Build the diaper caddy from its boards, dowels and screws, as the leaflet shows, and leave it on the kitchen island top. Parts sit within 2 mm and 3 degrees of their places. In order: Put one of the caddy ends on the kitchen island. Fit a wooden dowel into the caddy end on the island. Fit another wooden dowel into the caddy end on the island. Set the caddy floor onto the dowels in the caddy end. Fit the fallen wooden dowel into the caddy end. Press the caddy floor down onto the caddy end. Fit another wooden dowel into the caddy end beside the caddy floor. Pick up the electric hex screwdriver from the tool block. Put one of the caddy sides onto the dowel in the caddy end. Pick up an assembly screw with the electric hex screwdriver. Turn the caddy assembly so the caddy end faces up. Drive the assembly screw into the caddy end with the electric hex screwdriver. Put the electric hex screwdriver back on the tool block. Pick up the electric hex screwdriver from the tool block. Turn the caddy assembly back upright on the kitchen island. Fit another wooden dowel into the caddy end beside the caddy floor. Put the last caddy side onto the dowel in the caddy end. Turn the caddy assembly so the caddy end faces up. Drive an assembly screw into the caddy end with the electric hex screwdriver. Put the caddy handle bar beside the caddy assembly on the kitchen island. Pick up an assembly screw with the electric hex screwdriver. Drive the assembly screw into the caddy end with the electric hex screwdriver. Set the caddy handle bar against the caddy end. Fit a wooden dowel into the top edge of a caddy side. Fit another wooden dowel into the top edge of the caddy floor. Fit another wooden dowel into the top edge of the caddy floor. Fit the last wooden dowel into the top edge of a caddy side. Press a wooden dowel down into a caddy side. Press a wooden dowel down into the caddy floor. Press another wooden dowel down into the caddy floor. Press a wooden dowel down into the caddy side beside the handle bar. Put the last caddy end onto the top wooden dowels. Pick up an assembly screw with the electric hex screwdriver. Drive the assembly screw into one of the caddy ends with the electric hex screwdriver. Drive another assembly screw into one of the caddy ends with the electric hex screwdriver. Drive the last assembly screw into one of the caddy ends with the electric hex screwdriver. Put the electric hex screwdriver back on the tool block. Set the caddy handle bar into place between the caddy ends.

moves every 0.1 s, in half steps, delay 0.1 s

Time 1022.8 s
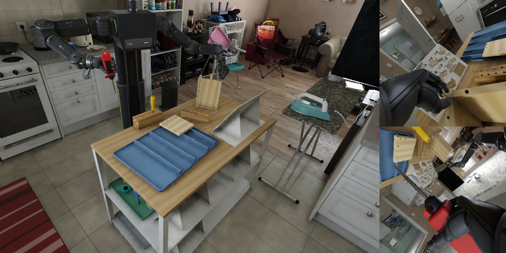C536 R419607504570502429571500570030t512499606i522545600m504538600r488539599l476548590e314580559 L572652620496599486468512594017t513475604i521446605m505445605r492466553l482467548e515622699

Lt500501500r500500502l500500502
hold
hold
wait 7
L499480502
L498460499500498500500
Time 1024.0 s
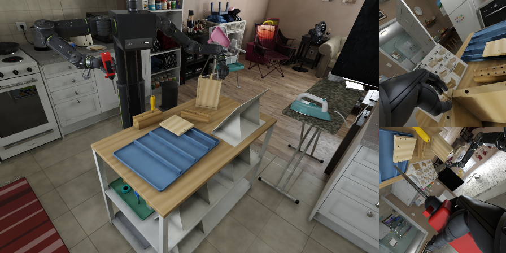C536 R419607504570502429571500570030t512499606i522545600m504538600r488539599l476548590e314580559 L572651620496599486468512594021t513477604i520444605m505444605r492466556l482467550e515622699

L487448484503494502500
L473456462505488503500
L459494440508482506500
L452534425508476506500
L451568420508474503500
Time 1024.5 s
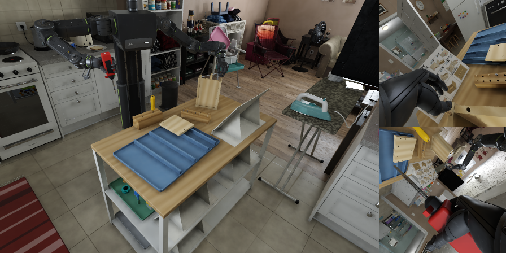C536 R419607504570502428572500570030t512499606i522545600m504538600r488539599l476548590e314580559 L566647612495599490459507591021t513477604i520444605m505444605r492466556l482467550e518621696

L453582421506476502500
L455588425506478502500
L457592429506478502500
L459596430509478501500
L457598432512478501500
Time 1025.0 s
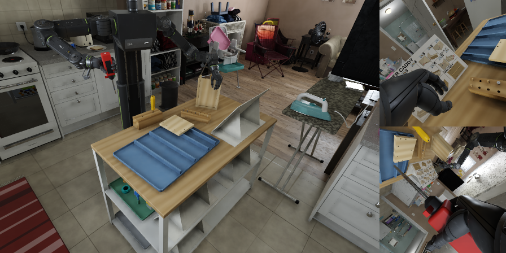C536 R419607504570502429571500570030t512499606i522545600m504538600r488539599l476548590e314580560 L557666595494600495444501583021t513477604i520444605m505444605r492466556l482467550e513632683

L453598434513480499500
L447594436513478499500
L440588436511478498500
L432580436507478497500
L434566440502480494500
